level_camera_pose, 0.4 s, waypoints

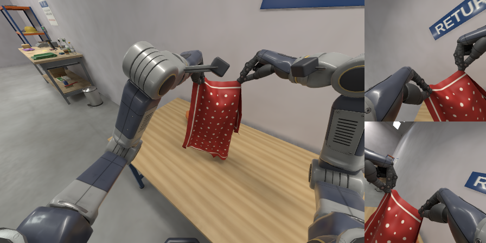R 200 153 398, -37 76 53, -19 -62 76, 0, tips 15 44 125, 24 46 124, 6 53 128, -10 43 55, -22 42 50. L 59 154 396, 36 77 53, -18 61 -77, 0, tips 13 -41 124, 23 -43 123, 9 -53 126, -10 -43 56, -22 -42 51. Base. Head 0 40. Camera 1465, 0 65 76, 100 0 0
R550538349463576553481438576000t500500500i500500500m500500500r500500500l500500500 L515538349536577553482561423000t500500500i500500500m500500500r500500500l500500500 B500500500 E500500

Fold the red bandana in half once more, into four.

Rt502524491i496493497m499485492l501500500 Lt504480492i497505498m497512494l500500499
